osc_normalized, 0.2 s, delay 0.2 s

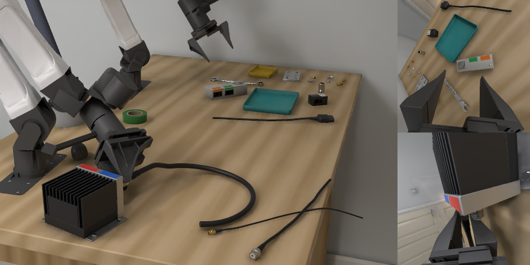R 293 -394 52, 71 -54 -44, -43 17 -89, 19. L 316 343 121, 58 -20 -79, -79 -38 -48, 75. Camera 636 -1279 510, -21 91 -36, 97 23 1

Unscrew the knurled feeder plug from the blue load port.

[0.000, 0.000, 0.000, 0.115, 0.317, 0.002, 0.60, 0.000, 0.000, 0.000, 0.000, 0.000, 0.000, -1.00]
